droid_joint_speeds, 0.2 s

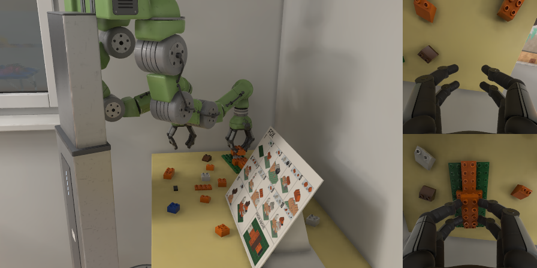R joints -27 16 41 44 135 126 -4, 540 36 74, 0 0 -100, -97 24 0, 25, tips 18 -20 145, 18 21 146, -18 20 145, -18 -20 145. L joints -1 -54 75 84 49 -134 36, 342 194 74, 0 0 -100, -97 25 1, 42, tips 19 29 147, 18 -29 147, -18 -29 147, -18 28 146. Torso joints 687. Base. Camera -354 -1172 654, 48 82 -33, 87 -50 1

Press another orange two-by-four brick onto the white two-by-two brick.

[0.00, 0.04, -0.11, 0.00, 0.07, -0.12, 0.07, 0.92, 0.000, 0.000, 0.000, 0.000, 0.000, 0.000, 0.000, 0.000, 0.000, 0.000, 0.000, 0.000, 0.00, 0.00, 0.00, 0.00, 0.00, 0.00, 0.00, 0.67, 0.000, 0.000, 0.000, 0.000, 0.000, 0.000, 0.000, 0.000, 0.000, 0.000, 0.000, 0.000, 0.000, 0.000, 0.000, 0.00]
